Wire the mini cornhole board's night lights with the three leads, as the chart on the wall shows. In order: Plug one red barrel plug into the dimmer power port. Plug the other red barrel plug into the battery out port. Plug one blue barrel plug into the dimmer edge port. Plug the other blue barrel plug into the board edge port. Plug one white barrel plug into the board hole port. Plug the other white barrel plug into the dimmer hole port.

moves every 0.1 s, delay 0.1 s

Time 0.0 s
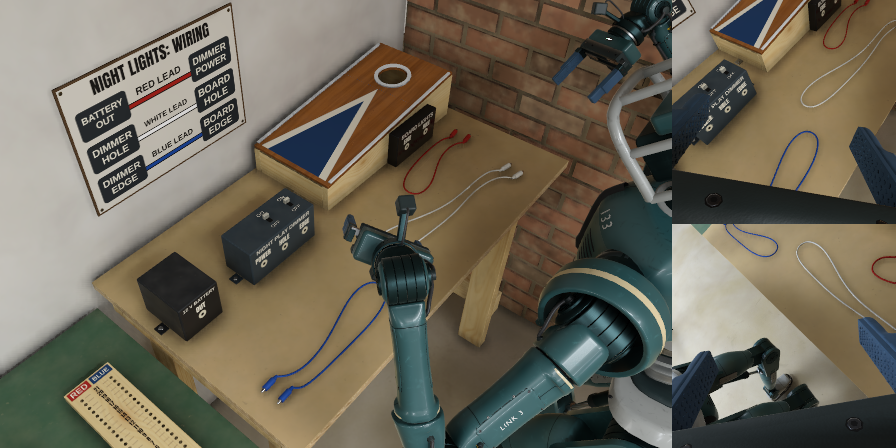C546 R625688528433563461468524592110e708711538 L520692430495550586592535485110e538730349

hold
B501501501
B502505503
B504510506
B506514510
B509519513
B511523516
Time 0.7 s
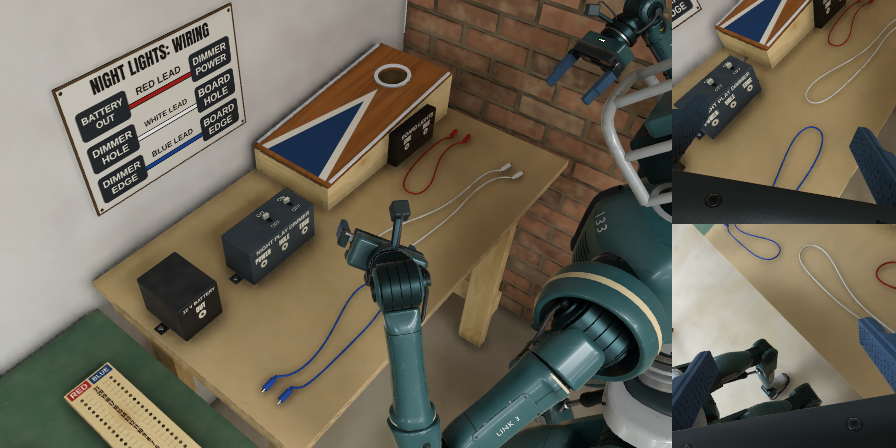C546 R620687526434563460467524591110e703711538 L517692426493550586593535486110e536730346

B512527518
B513530521
B515533523
B516535524
B516537525
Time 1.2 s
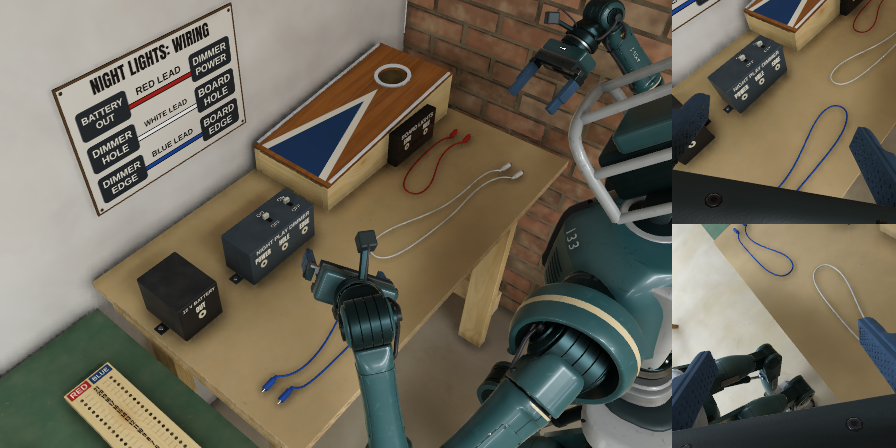C546 R598688517437563455460524589110e680711534 L502692410487550586593535493110e527730331

B516538526
B517538527
B517538527
B517538526
B516537525
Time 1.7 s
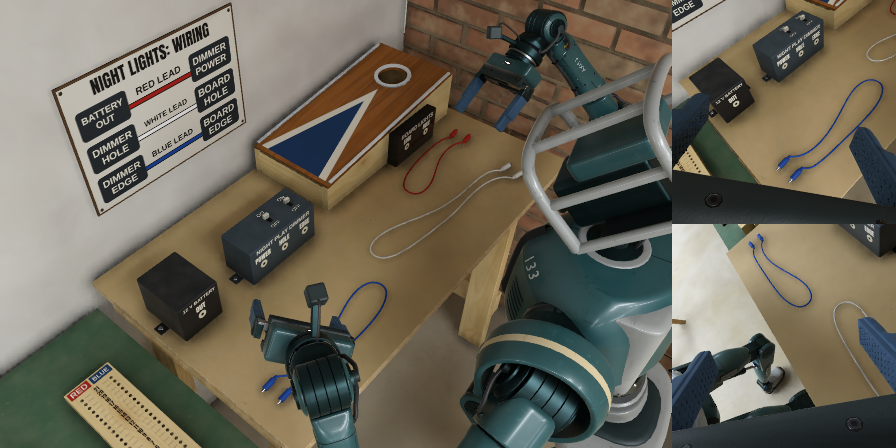C546 R566688500442563448451524584110e643711526 L483692384478550584594535503110e514730306

B515534524
B514532522
B513529520
B512525517
B510521515
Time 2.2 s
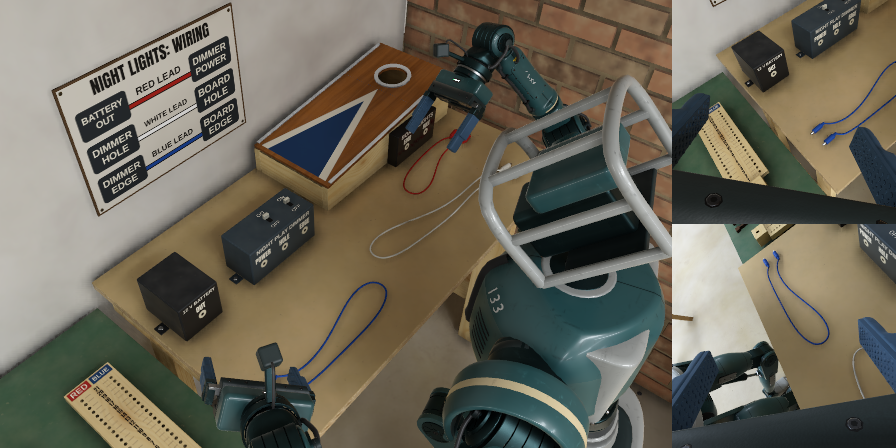C546 R543688485446563444444524580110e619711517 L469692362472550582593535511110e508730288

B508517512
B505513509
B503508505
hold
hold
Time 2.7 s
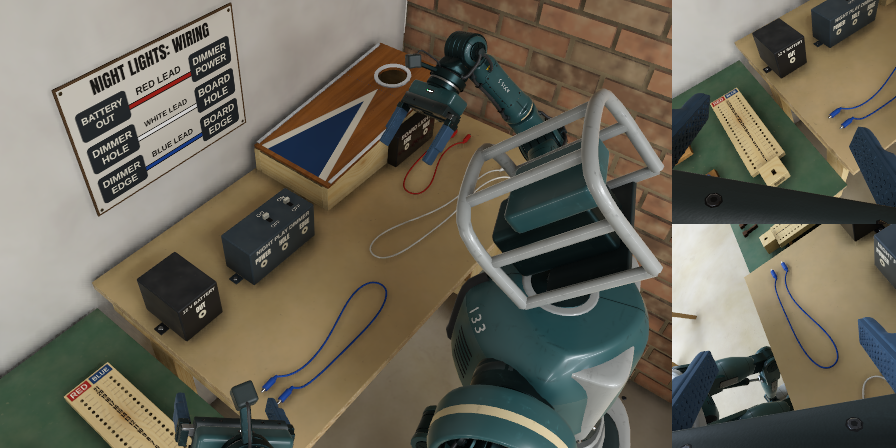C546 R534687478448563442442524578110e610711513 L464692352469550581593535514110e506730281

hold
hold
hold
R502503506501504500460
R504507514501509499460
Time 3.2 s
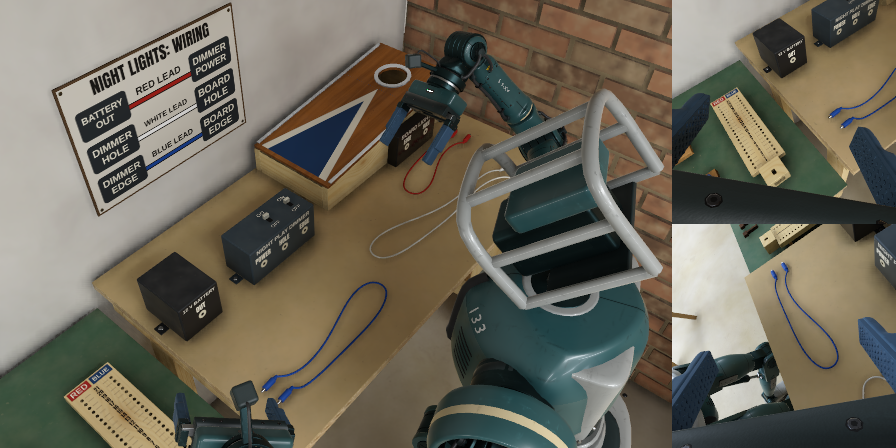C546 R534688479448563442442523578110e610712513 L464692353469550581593535514110e506730281

R508514525502516498460
R512519536504522497460
R515524545504528496460e513529487
R518526550504532496460e524522484
R520528553504533495460e531516483
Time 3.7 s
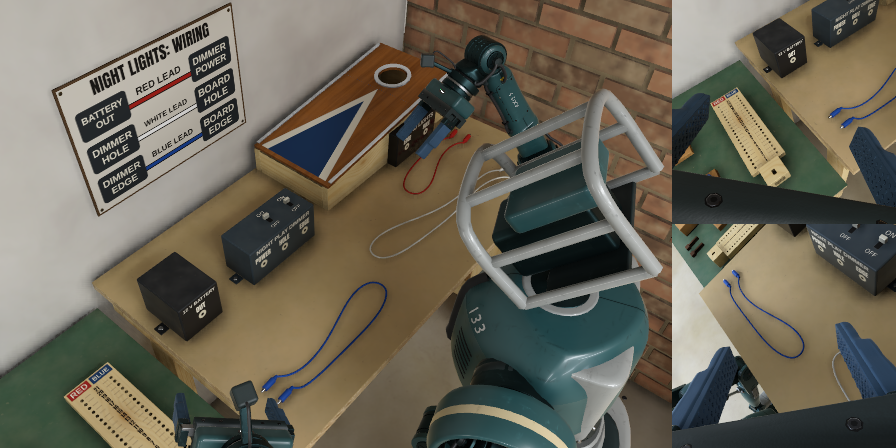C546 R539697496434568468477521595069e616726507 L464692353469550581593535514110e506730281

R522528554504533494466e533510483
R522528554503534493500e532505484
R522527554503534493500e523505486
R523528553502534493500e516508487
R524528553501534493500
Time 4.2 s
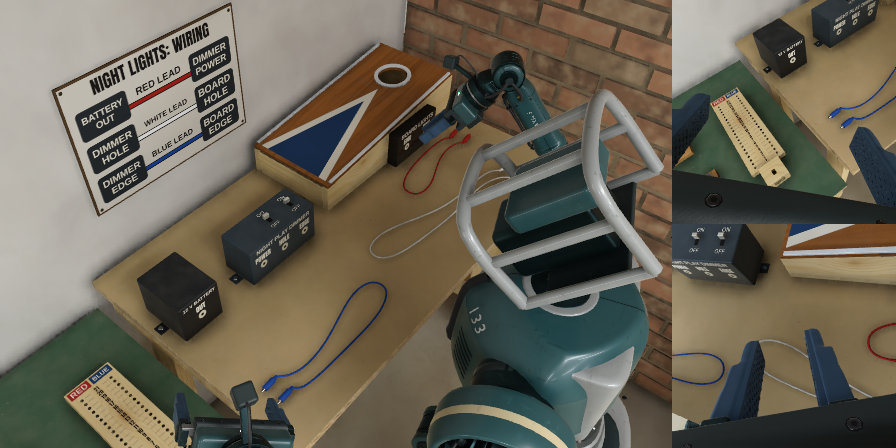C546 R550710521434575509532517593030e628730500 L465692353469550581593535514110e506730281

R524528552500533493500
R525528552500533494500
R525528551499534494500
R526528550498534494500
R525527549498534494500
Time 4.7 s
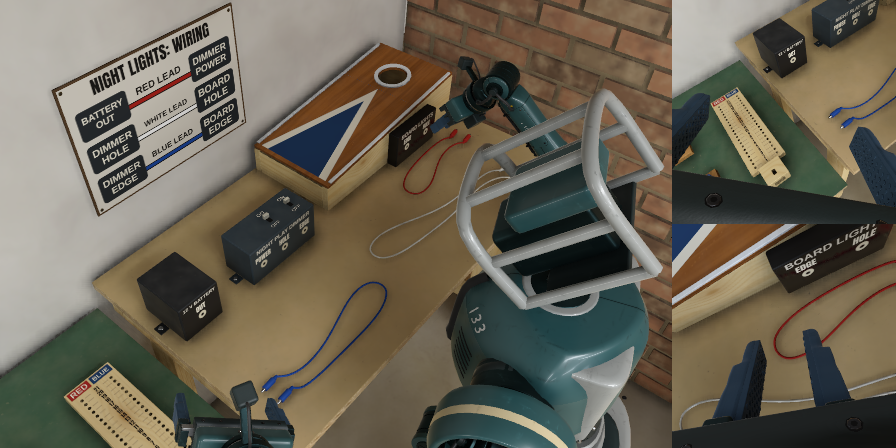C546 R564726551463582543585511552030e632731497 L465692353469550581593535514110e506730281

R526528548497534495500
R525527548496533495500
R525528547496533496500
R525528546496534497500
R524528543495533497500
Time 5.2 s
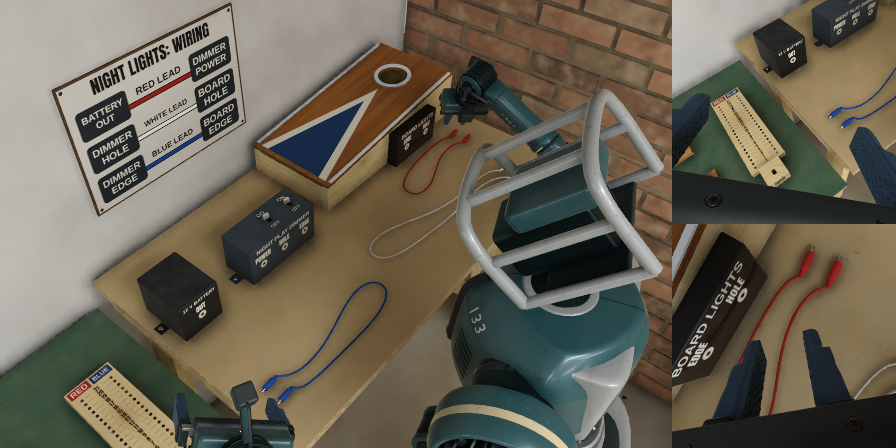C546 R578741576499588548600505493030e628722504 L464692353469550581593535514110e506730281

R519524535496527498500
R514520525497521499500
R511517519498518500500e483483511
R509514514499514500500
R506511509499509500500
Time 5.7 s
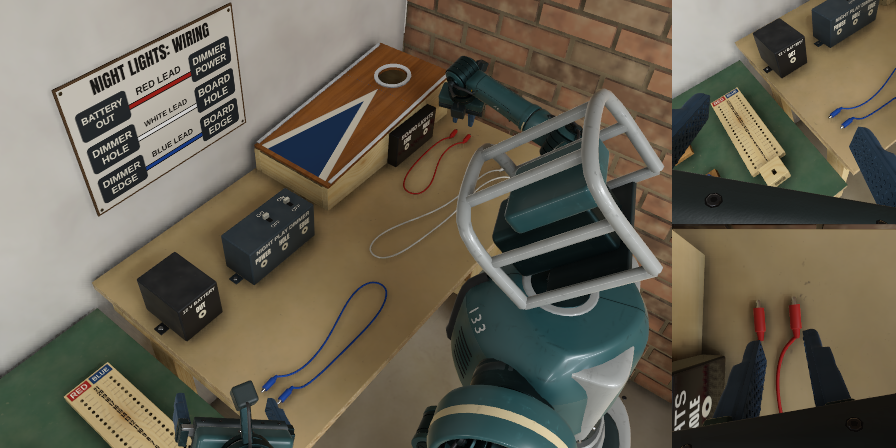C546 R586753591520591536587500451030e619710511 L464692353469550581593535514110e506730281

R503505504500505500500
hold
hold
R501505500
R502512499
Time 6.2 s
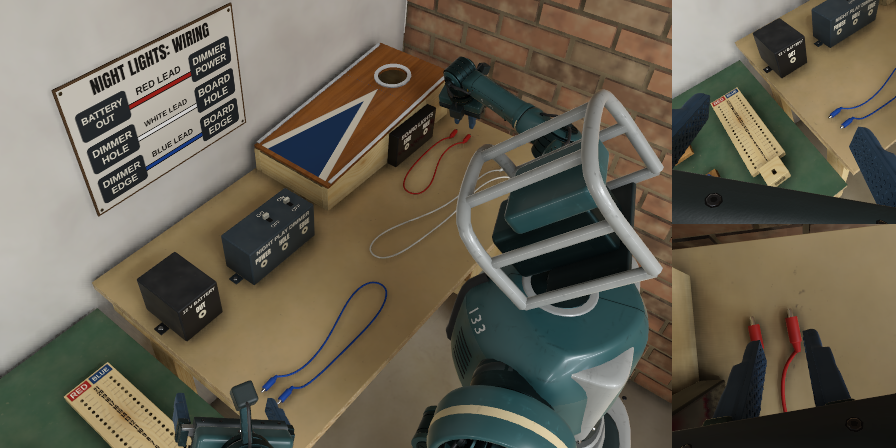C546 R588755593522591534584500445030e618711512 L464692353469550581593535514110e506730281

R504520499500501500500
R505524499
R505524501
R504521502
R503514502
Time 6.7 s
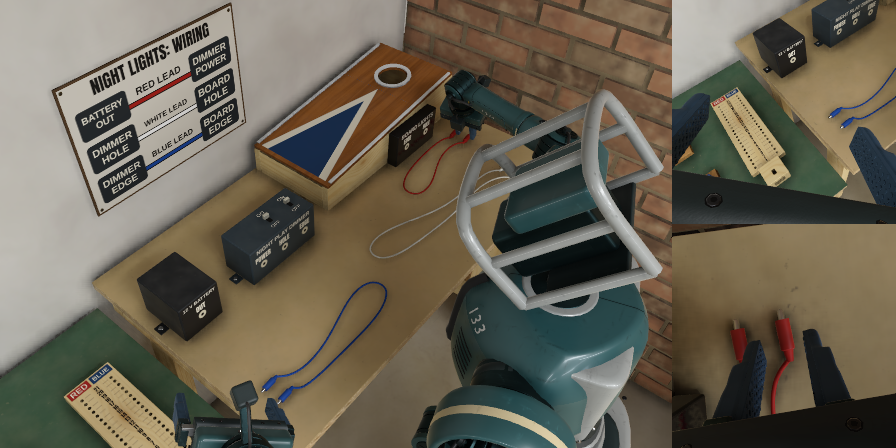C546 R590766593523591534583500445030e618715511 L465692353469550581593535514110e506730281

R502507502500500500470
R501503501
R499502500
hold
hold
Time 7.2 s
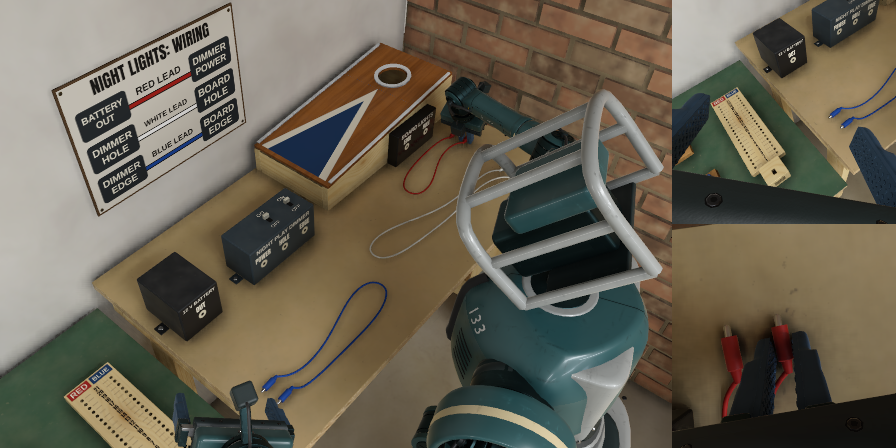C546 R590769593523591534583500445011e617716510 L464692353469550581593535514110e506730281

hold
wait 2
R499494498
R496486496500498500500
R491473491500495500500
R486466484500492500500e514488498
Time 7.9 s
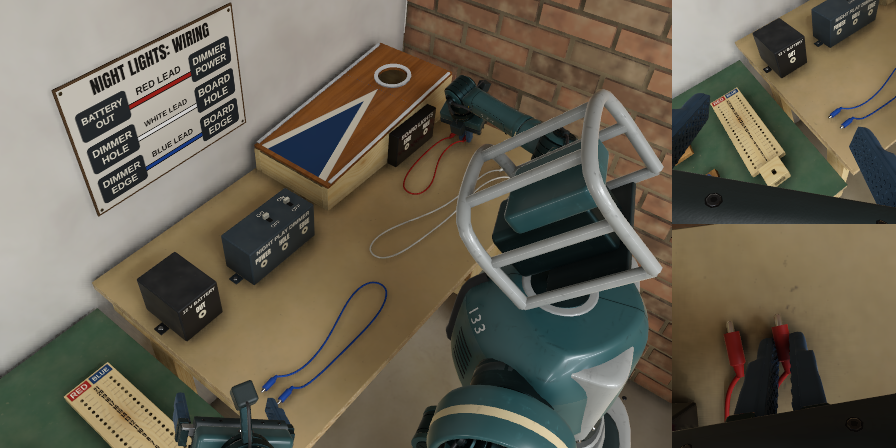C546 R589765592522591535584500446010e620713510 L464692353469550581593535514110e506730281

R478468475500490500500e512498496
R472476468499488500500e510507494
R467486463499487500500
R464494459499487500500
R462499457500487500500
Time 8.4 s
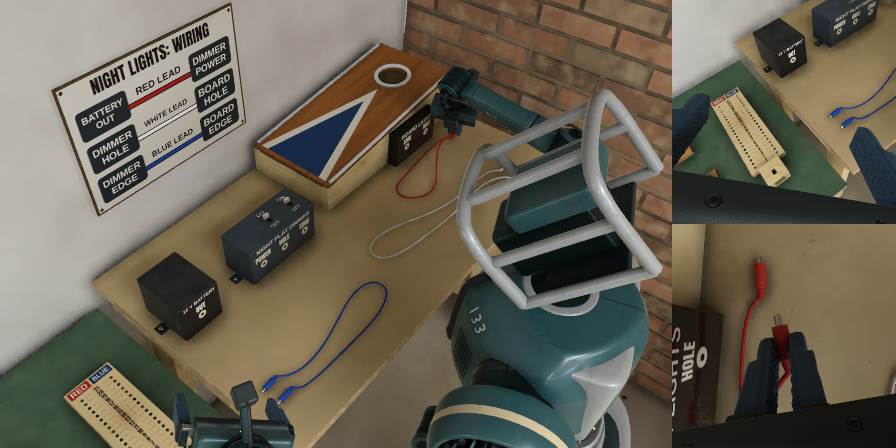C546 R575752577514591539594500465010e625715508 L464692353469550581593535514110e506730281

R461501455499487500500
R461502455499487501500
R461501455499487501500
R460502455499486501500
R460501456499486500500
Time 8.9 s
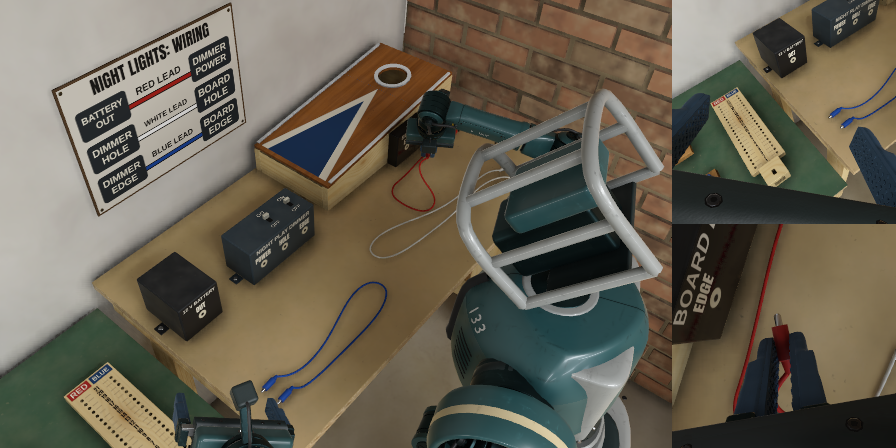C546 R557752555506591541599500486010e624715509 L464692353469550581593535514110e506730281

R465502460499488500500
R469501465499490501500
R468501464499489501500
R465501460500488501500
R461500457500487500500
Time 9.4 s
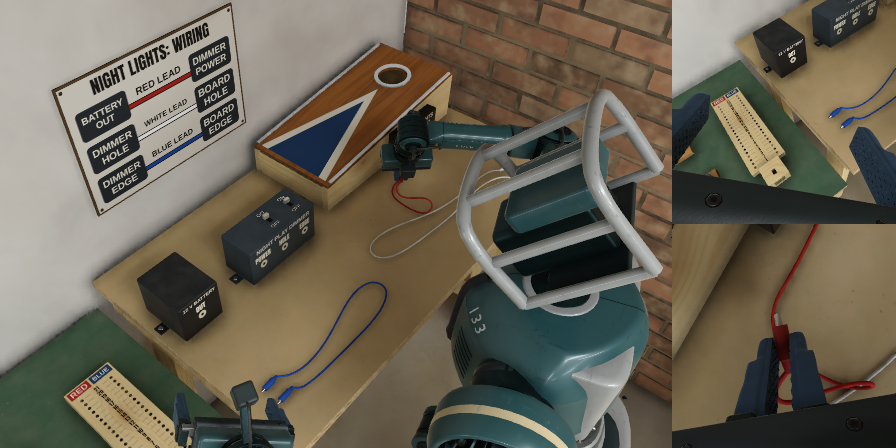C546 R537753533496591541600500510010e611718511 L465692353469550581593535514110e506730281

R460500455500487500500e460520499
R460500455500487500500e462505502
R462500455500486501500e463499502
R462501456499486501500e461498500
R462501455499487500500e458496498
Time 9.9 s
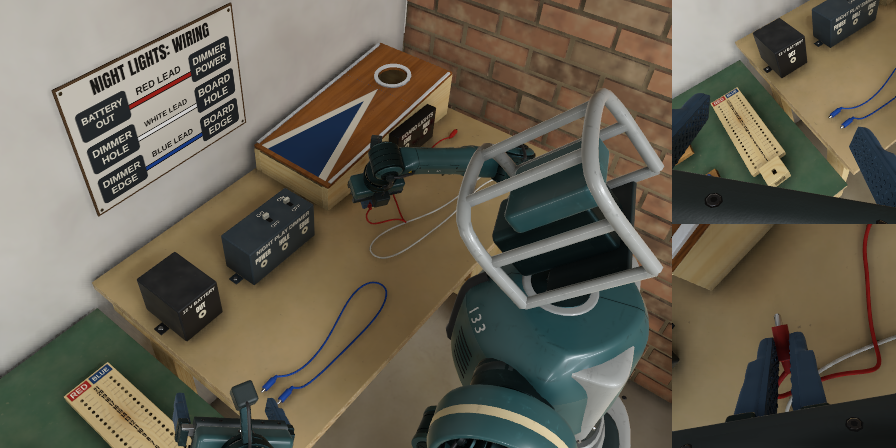C546 R518753511487591539595500531010e594723511 L464692353469550581592535514110e506730281

R462500455500487500500e457493496
R463501455500487500500e457494493
R463501455499487500500e457495490
R462501455499486500500e457499485
R462501455500486501500e458495483
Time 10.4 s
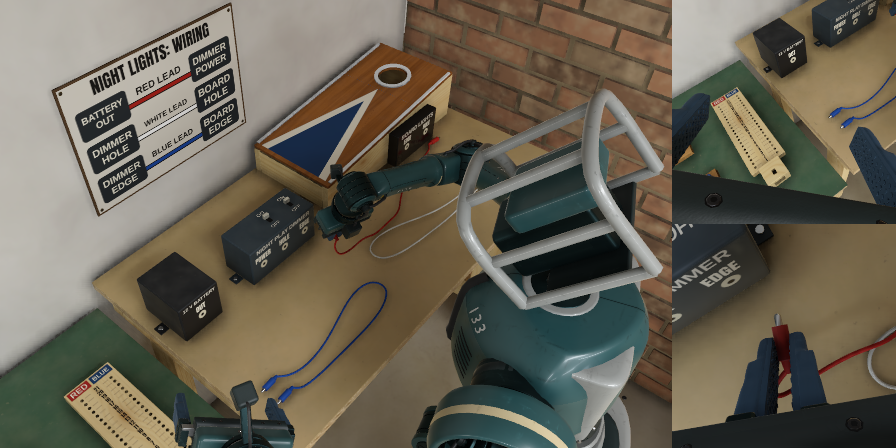C546 R498754488479591535585499553010e571721508 L465692353469550581593535514110e506730281

R462502456500487501500e460494481
R464503462500487501500
R467508472500488500500
R473512484500490500500
R482512495500492500500
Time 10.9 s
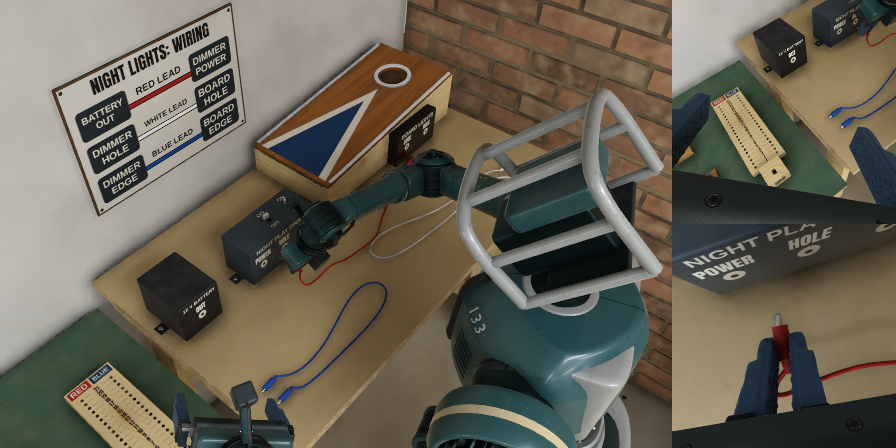C546 R477757466471591528568499573010e549720497 L464692353469550581593535514110e506730281

R490509501
R496505502499498501500
hold
hold
hold
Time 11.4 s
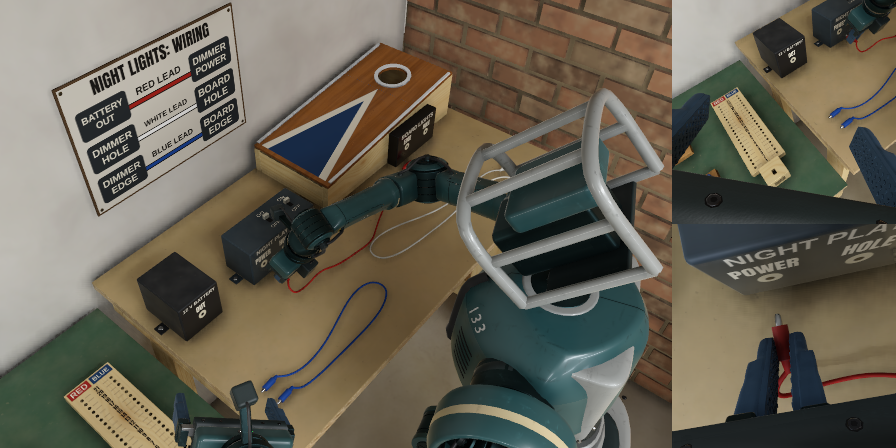C546 R473760466468591526564500577010e550721496 L464692353469550581593535514110e506730281

R500500500
R499499501
R495498505
R492496508500501500500
R491496508500502500500
R491497508
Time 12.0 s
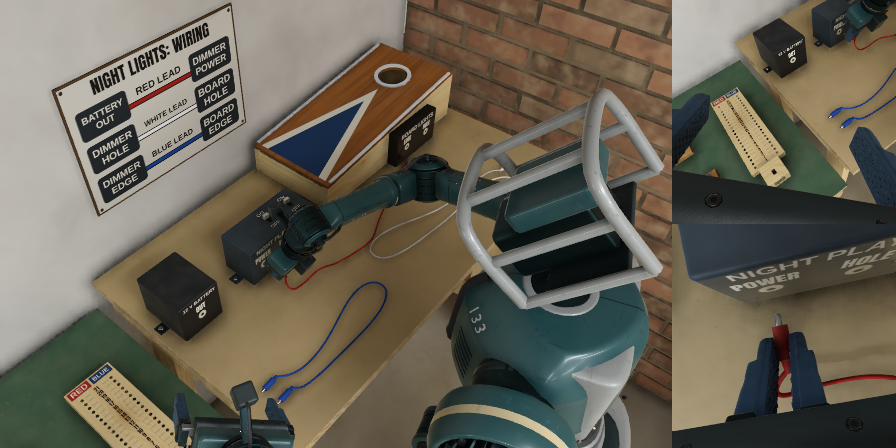C546 R471759468469591526564500577010e549720496 L464692353469550581593535514110e506730281

R492498507
R493499507
R493499507
R492500508
R489500510
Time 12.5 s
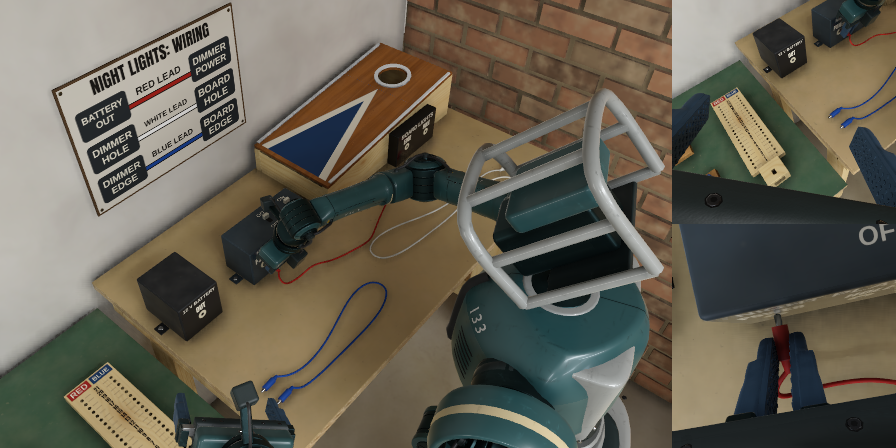C546 R468758470470592526565500576010e548719495 L465692353469550581592535514110e506730281

R489500510
R494500505
R500499502
R500499501
hold
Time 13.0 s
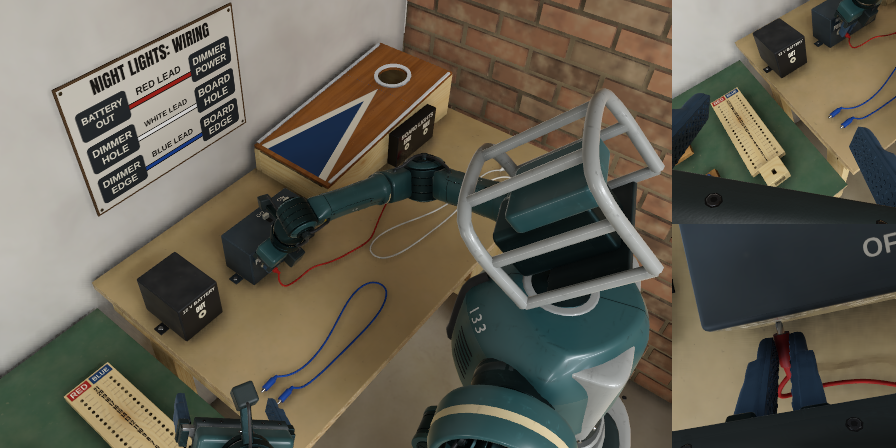C546 R467758471469592526565500576010e547719496 L464692353469550581593535514110e506730281

hold
R501500499
R502500497500500500500
R505501496
R507501495
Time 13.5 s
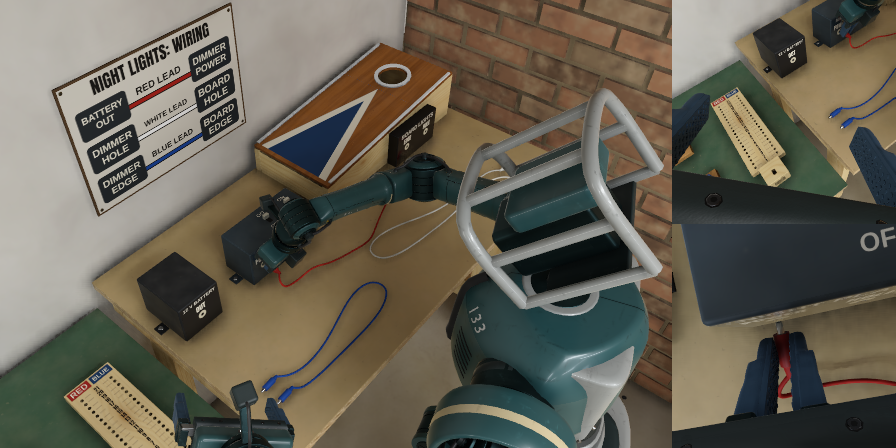C546 R468758470469591526565500576010e548719496 L464692353469550581593535514110e506730281

R508500494
R507500494
R505500496
R503500498
hold
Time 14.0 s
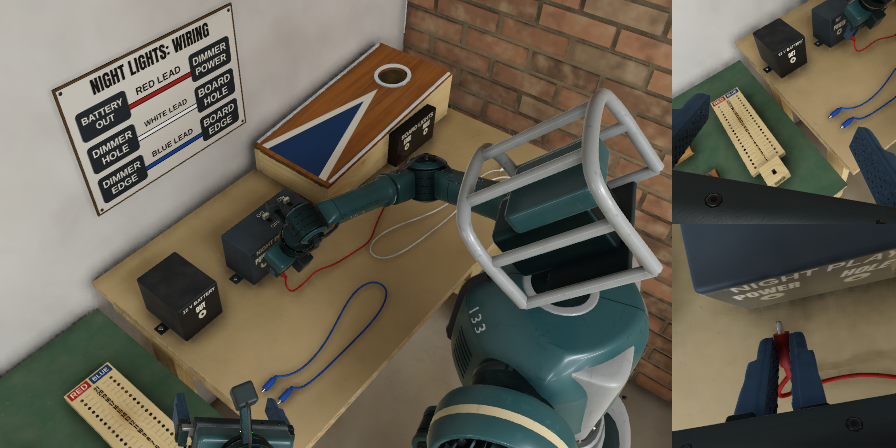C546 R471758468469591526565500576010e549720496 L464692353469550581593535514110e506730281

R501500499
hold
hold
R500506500
R501513499
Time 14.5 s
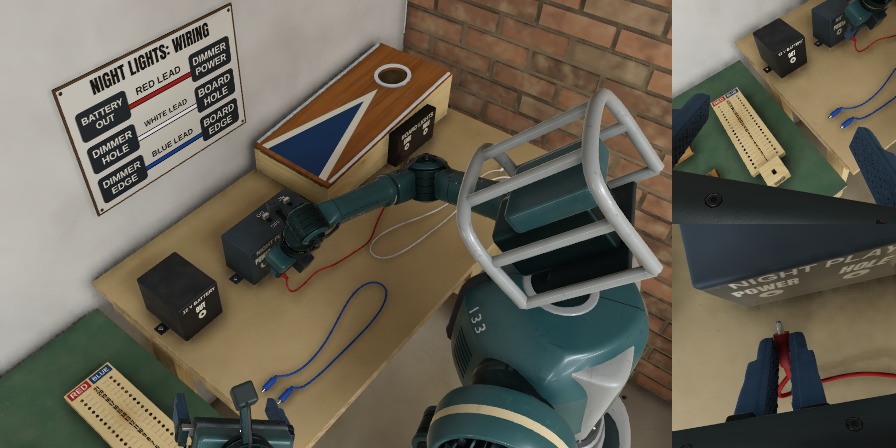C546 R471759468469591526565500576010e549720496 L464692353469550581593535514110e506730281

R502521498
R502523498
R501518499
R501511499500500500515
hold
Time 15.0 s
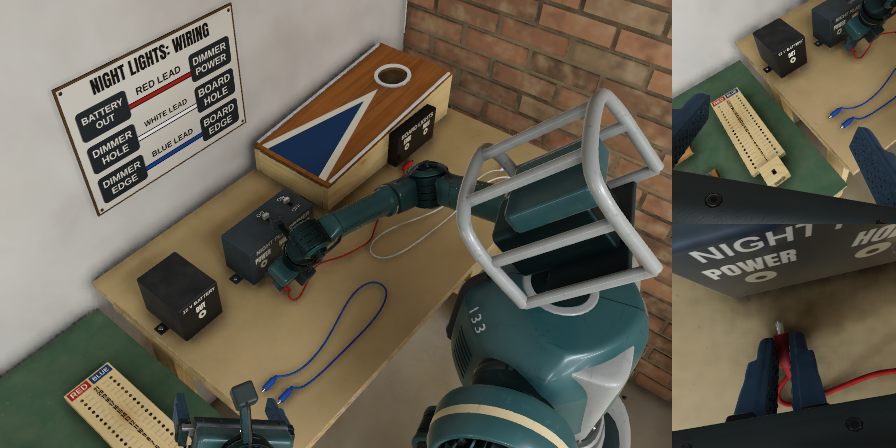C546 R472768467469591526565500576016e550724495 L464692353469550581593535514110e506730281

R500501500
hold
hold
hold
hold
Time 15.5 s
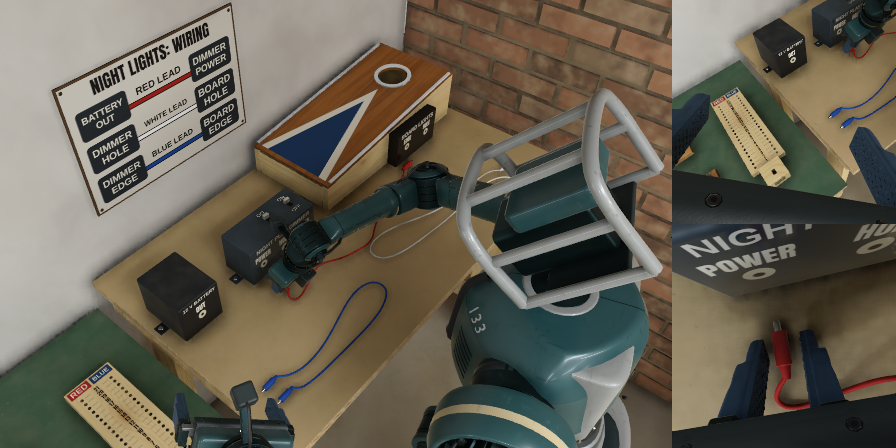C546 R472769467469591526565500576025e550724495 L464692353469550581593535514110e506730281

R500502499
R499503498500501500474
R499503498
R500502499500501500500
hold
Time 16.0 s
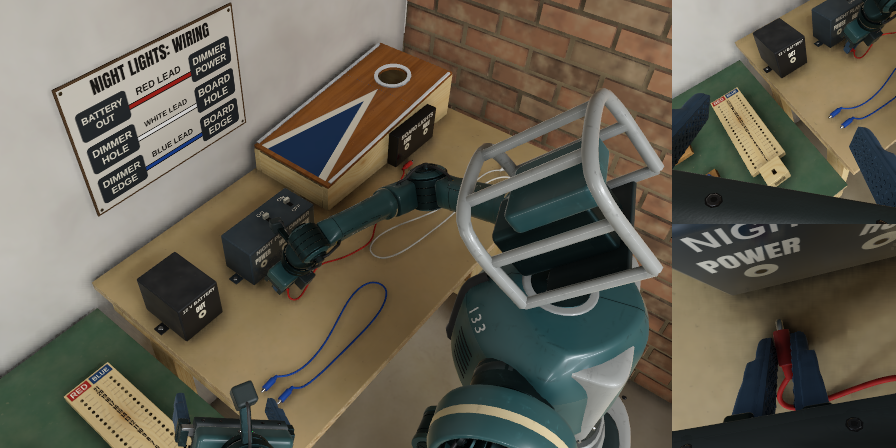C546 R472769467469591527566500575011e550725495 L464692353469550581593535514110e506730281

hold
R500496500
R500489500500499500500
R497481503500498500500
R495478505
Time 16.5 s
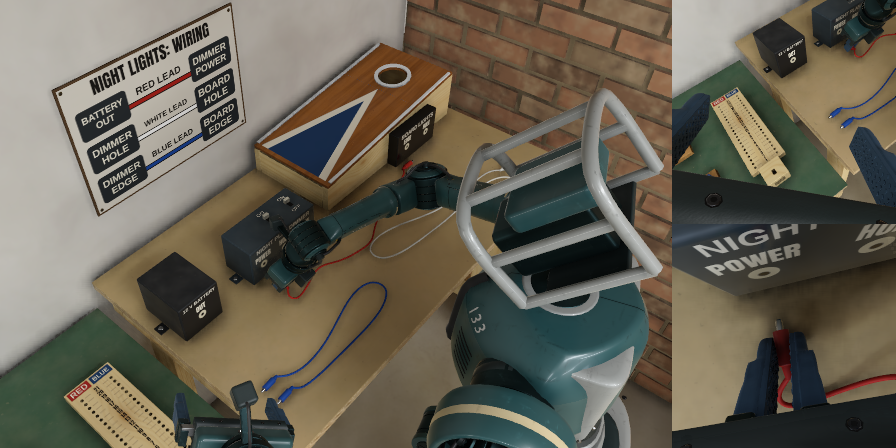C546 R472765467469591526565500576011e549723495 L464692353469550581593535514110e506730281

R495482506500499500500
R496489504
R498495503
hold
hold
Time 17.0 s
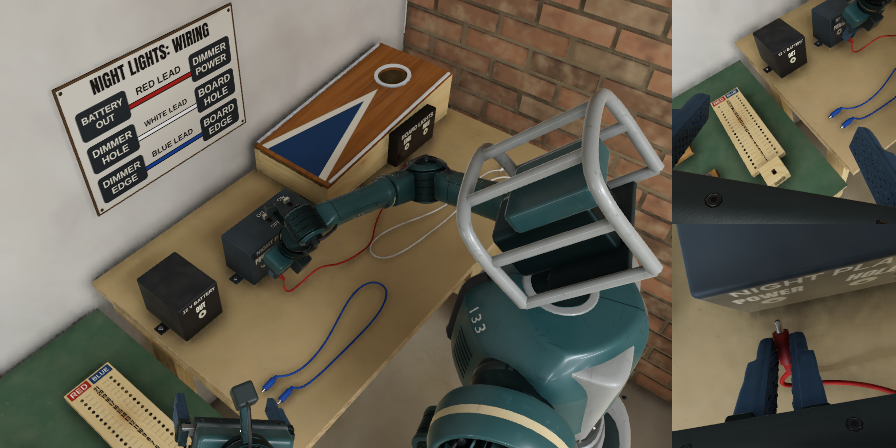C546 R470760469469591526564500577011e548720496 L464692353469550581593535514110e506730281

hold
R499500501497500496500
R498500501494500492500
R497499502491501489500
R497499502490501488500
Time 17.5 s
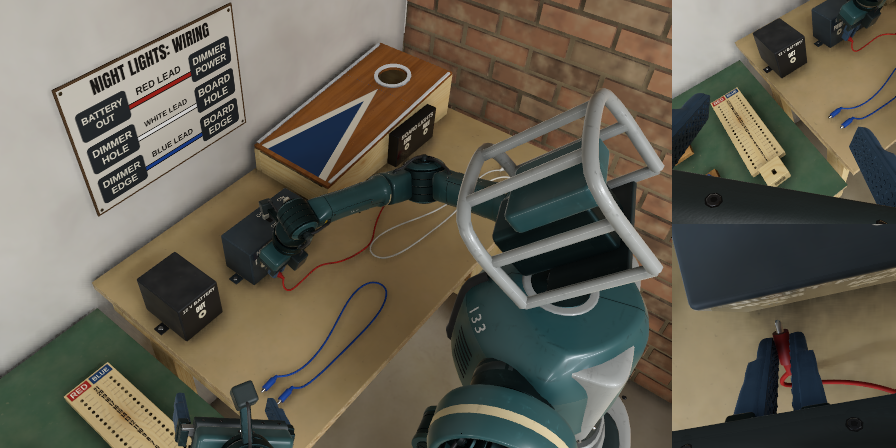C546 R469760469478596519565500576011e546719494 L464692353469550581593535514110e506730281

R497499502491501489500
R498500501492501492500
R499499501496500495500
hold
R500500500500500500500
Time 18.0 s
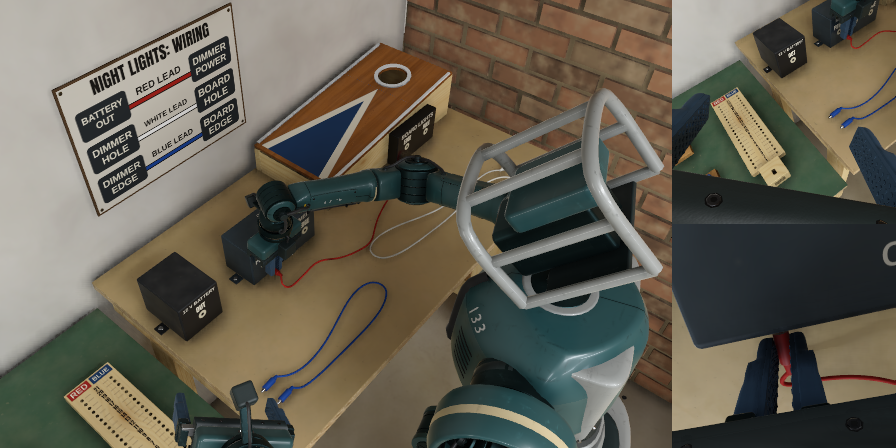C546 R468759470491599508565500576011e543718492 L464692353469550581593535514110e506730281

hold
hold
R499500501
R498500503
R497500504
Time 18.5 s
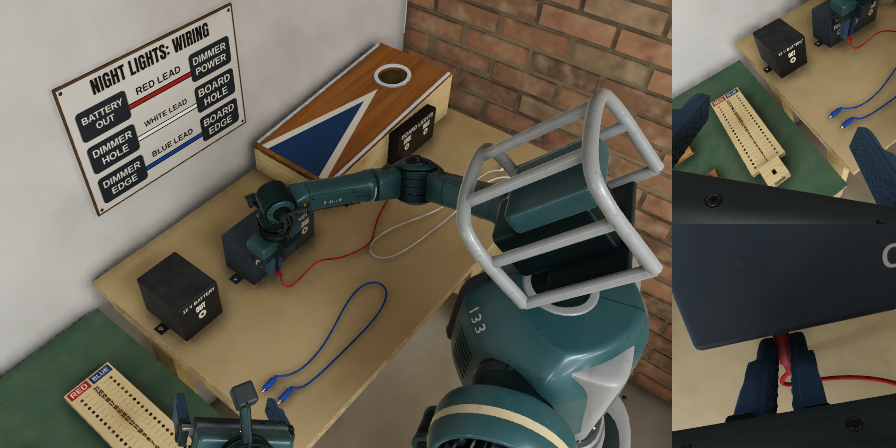C546 R468760470491599508565500576011e543718492 L464692353469550581593535514110e506730281

R496500504
R494500505
R492500507
R491501510
R491501510
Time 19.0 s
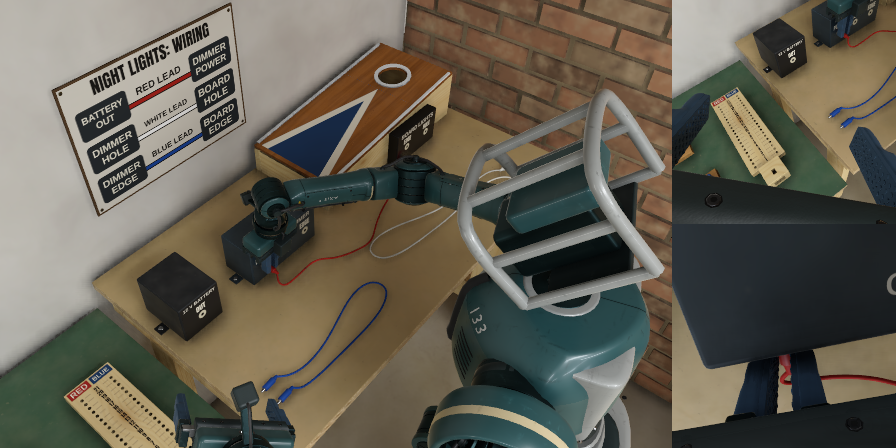C546 R466760472492600506565500576011e541717490 L465692353469550581592535514110e506730281

R495500507
R501500502
R502500501
hold
R502500501
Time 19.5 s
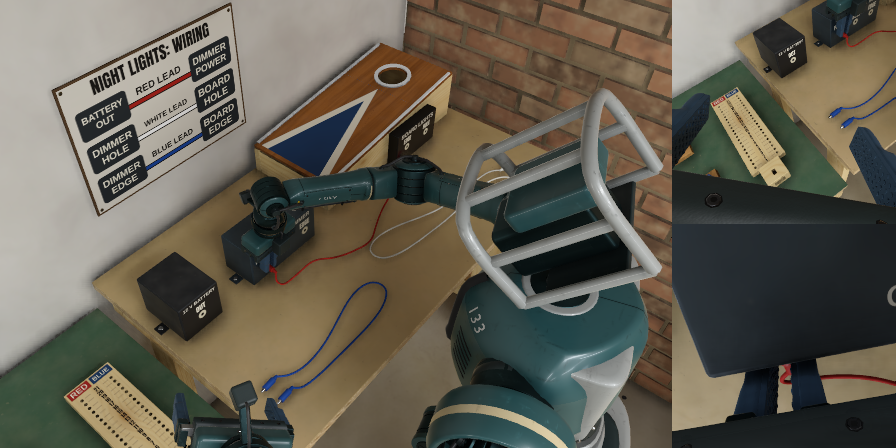C546 R465760472490599507565501576011e541717491 L464692353469550581593535514110e506730281

hold
R502500501501501500513
R501499500500500500500
R500497499
R500495498
R502492497500501500500
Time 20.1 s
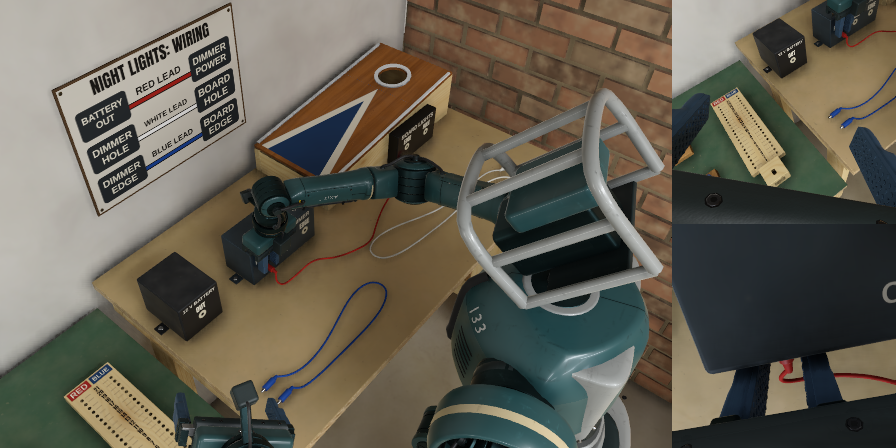C546 R466759472490599507565501576024e541716491 L464692353469550581593535514110e506730281

R508485494501504501500
R515478493501508502500
R523476497501512503500
R529479505501514504500e520492521
R534487519501515504500e529490527
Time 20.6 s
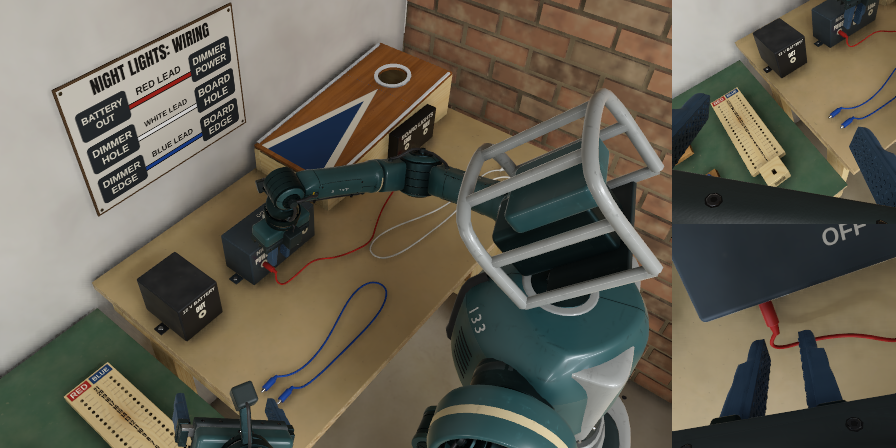C546 R473749470488599510574502567024e544715494 L464692353469550581593535514110e506730281

R536493532501516503500e536493528
R537497540501517503500
R538499544502517503500
R538500545502517503500
R538500545503516503500
